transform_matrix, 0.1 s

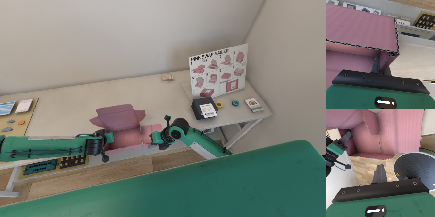R 373 -5 871, 6 61 -79, 2 -79 -61, 0. L 506 225 822, 59 0 -81, 0 100 1, 7. Base. Head -12 55. Camera 123 -15 1547, 56 -12 -82, -21 -98 0
right matrix: 0.998 0.024 0.057 0.373 -0.016 -0.789 0.614 -0.005 0.060 -0.614 -0.787 0.871; gripper: 0.000
left matrix: -0.809 0.003 0.588 0.506 0.007 1.000 0.003 0.225 -0.588 0.006 -0.809 0.822; gripper: 0.007
base: 0.000 0.000 0.000
head: -0.209 0.959

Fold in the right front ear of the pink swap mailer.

right matrix: 0.999 0.021 0.049 0.378 -0.014 -0.788 0.616 -0.003 0.051 -0.615 -0.787 0.845
left matrix: -0.798 0.000 0.602 0.507 0.003 1.000 0.004 0.225 -0.602 0.005 -0.798 0.818; gripper: 0.000
